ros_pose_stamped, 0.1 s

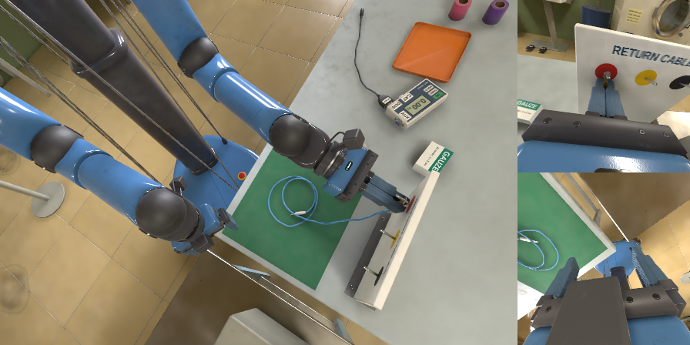R 529 49 121, 0 0 -100, 0 -100 0, 94. L 690 389 215, 87 41 -28, 43 -90 0, 5. Camera 742 203 730, -43 2 -90, 48 85 -21
right_pose: {position: {x: 0.5294, y: 0.0490, z: 0.1213}, orientation: {x: 1.000, y: 0.000, z: 0.000, w: 0.000}}
right_gripper: {position: 0.0940}
left_pose: {position: {x: 0.6905, y: 0.3894, z: 0.2145}, orientation: {x: -0.779, y: -0.177, z: -0.587, w: 0.132}}
left_gripper: {position: 0.0054}

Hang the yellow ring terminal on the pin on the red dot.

right_pose: {position: {x: 0.5293, y: 0.0491, z: 0.1213}, orientation: {x: 1.000, y: 0.000, z: 0.000, w: 0.000}}
left_pose: {position: {x: 0.6907, y: 0.3895, z: 0.2141}, orientation: {x: -0.779, y: -0.177, z: -0.587, w: 0.131}}
left_gripper: {position: 0.0224}
